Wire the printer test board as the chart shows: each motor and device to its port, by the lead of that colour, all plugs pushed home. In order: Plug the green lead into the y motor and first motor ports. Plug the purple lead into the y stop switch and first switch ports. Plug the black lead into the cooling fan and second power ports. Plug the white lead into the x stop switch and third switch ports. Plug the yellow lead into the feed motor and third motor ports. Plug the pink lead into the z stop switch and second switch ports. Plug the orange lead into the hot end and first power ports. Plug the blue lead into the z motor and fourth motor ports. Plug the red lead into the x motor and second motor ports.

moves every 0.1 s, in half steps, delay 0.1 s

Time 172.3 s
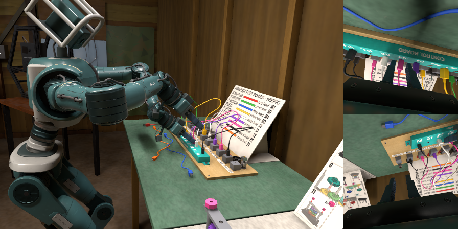C515 R524568477569570518475499597026e460534396 L525603532577561519476500597026e459535584

L472470494
L460450490
L453436490503502503518e492450507
L454440496510510513500
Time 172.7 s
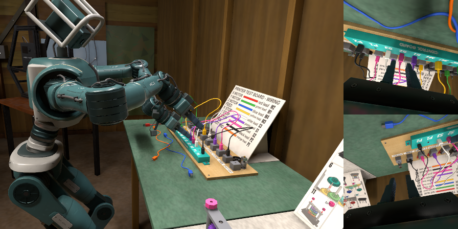C515 R524568477569570518475499597026e460534396 L518595531577561519476500597026e458531585

L460454507516518524500
L466478522523528538500
L471498535530534549500
L472510543532538556500
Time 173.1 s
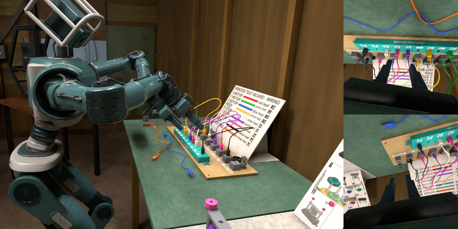C515 R524568477569570518475499597026e460533396 L510587533565574517493483598044e455521590

L470514546532540556500
L467516553532540556500
L465518561534540555500
L465522565535542557500
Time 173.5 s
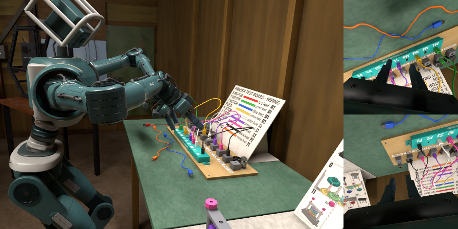C515 R524568477569570518475499597026e460533396 L503590544537590522530466589044e452517595

L468524566535542557500
L470528572535540557500
L471530575534540555500e508514488
L475532578535542557500e511518483
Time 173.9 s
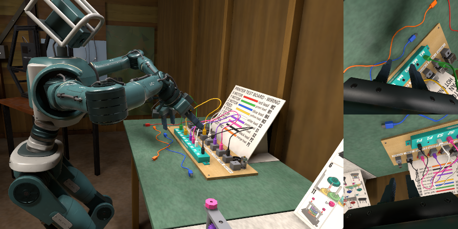C515 R524568477569570518475499597026e460533396 L496595558508592538568467566044e453519596

L479532579534540555500e514524480
L485534577534538554500e514530480
L491532570530536549500e515532477
L496524555523528538500
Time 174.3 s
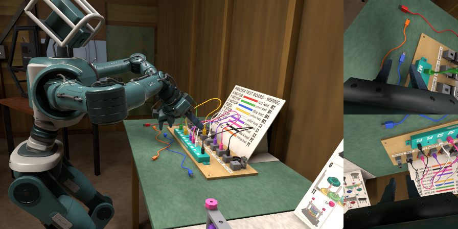C515 R524568477569570518475499597026e460533396 L492602574487579559592487537044e455524592

L499516537516520526500
L500508517509510512500
hold
L500498500500500500500
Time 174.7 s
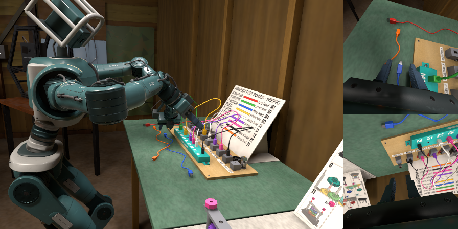C515 R524568477569570518475499597026e460533396 L492605580482570569597500525044e457529589

hold
L500500500
L500502500500500500478
L502510499
